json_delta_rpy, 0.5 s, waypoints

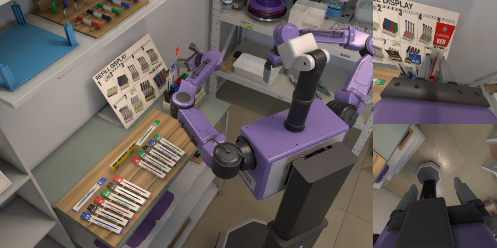R 383 -182 297, 0 0 -100, 0 -100 0, 94. L 736 115 229, 78 47 -42, 52 -86 0, 24. Base. Camera -520 662 1265, 62 -28 -73, -43 -90 -1

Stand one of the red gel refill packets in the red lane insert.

{"left": {"position": {"x": -2.6, "y": -1.2, "z": -12.2}, "grip": 0.16}, "base": {"forward": -0.1, "left": 0.0, "turn_left": 0.0}}
